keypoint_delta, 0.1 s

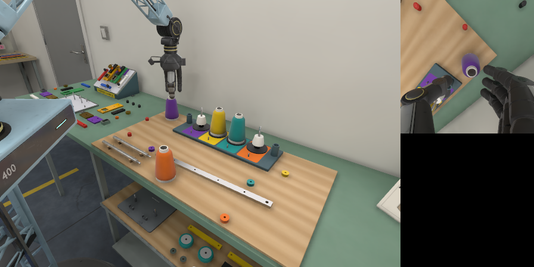R -126 365 1058, 1 100 0, -3 0 100, 67, tips 0 -46 176, 30 44 178, 0 44 178, -30 44 178. Base. Camera 526, 1 49 87, 100 -2 0

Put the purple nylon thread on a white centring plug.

R489506509501501495499501504t500500500i500500500m500500500r500500500 B500500500
